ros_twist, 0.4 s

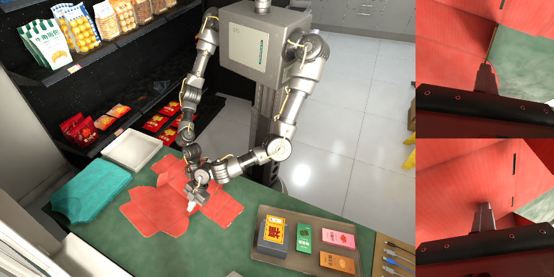R 520 52 17, 24 39 -89, -9 92 38, 0. L 635 144 82, 44 -8 -89, -9 99 -13, 0. Base. Camera 930 678 1073, -45 -57 -69, -74 67 -6

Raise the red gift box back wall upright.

right_twist: {linear: {x: 0.000, y: 0.000, z: 0.000}, angular: {x: 0.00, y: 0.00, z: 0.00}}
right_gripper: {position: 0.000}
left_twist: {linear: {x: -0.094, y: -0.008, z: 0.029}, angular: {x: 0.00, y: 0.08, z: -0.01}}
left_gripper: {position: 0.000}
cmd_vel: {linear: {x: 0.000, y: 0.000}, angular: {z: 0.000}}
